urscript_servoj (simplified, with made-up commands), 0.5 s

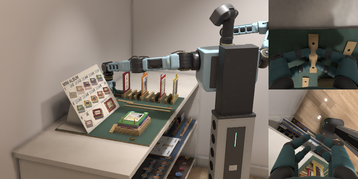R joints 131 40 -116 114 -61 80 56, 404 -129 1038, 0 0 -100, -99 -15 0, 12, tips 19 -14 131, 19 14 131, -19 14 131, -19 -15 131. L joints 69 67 -82 41 -87 76 -57, 451 635 822, 0 0 -100, 86 -51 0, 10, tips 19 13 109, 19 -13 109, -19 -13 109, -19 13 109. Torso joints 669. Base. Camera -1888 821 1669, 94 -14 -32, -15 -99 0
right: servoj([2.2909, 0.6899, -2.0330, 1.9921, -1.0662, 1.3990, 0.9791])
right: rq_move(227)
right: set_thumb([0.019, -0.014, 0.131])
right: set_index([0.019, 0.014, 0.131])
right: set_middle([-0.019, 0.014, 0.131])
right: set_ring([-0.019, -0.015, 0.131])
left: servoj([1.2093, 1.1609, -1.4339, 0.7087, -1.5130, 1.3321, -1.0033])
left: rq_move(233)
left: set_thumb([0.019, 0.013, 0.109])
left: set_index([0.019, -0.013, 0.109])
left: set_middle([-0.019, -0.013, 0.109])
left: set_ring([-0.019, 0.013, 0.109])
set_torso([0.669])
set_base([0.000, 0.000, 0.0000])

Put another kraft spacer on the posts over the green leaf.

right: servoj([2.2925, 0.6930, -2.0331, 1.9952, -1.0666, 1.3990, 0.9794])
right: rq_move(228)
right: set_thumb([0.019, -0.013, 0.131])
right: set_index([0.019, 0.013, 0.131])
left: servoj([1.2647, 1.2353, -1.4243, 0.8395, -1.5433, 1.3945, -0.9715])
left: rq_move(255)
left: set_thumb([0.019, 0.011, 0.107])
left: set_index([0.019, -0.009, 0.107])
left: set_middle([-0.019, -0.009, 0.107])
left: set_ring([-0.019, 0.009, 0.107])
set_base([0.000, 0.000, -0.0002])
